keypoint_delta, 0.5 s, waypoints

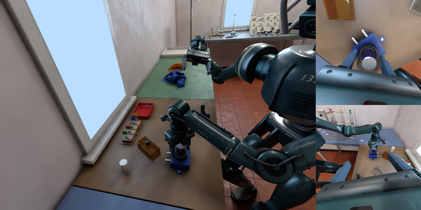R 161 298 750, -20 38 -90, -96 -25 11, 110. L 40 533 455, 0 100 0, 88 0 47, 63. Base. Camera 603, -6 54 84, 99 10 0

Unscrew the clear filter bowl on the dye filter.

R500500500 L501500501509500460490500540 B500500500
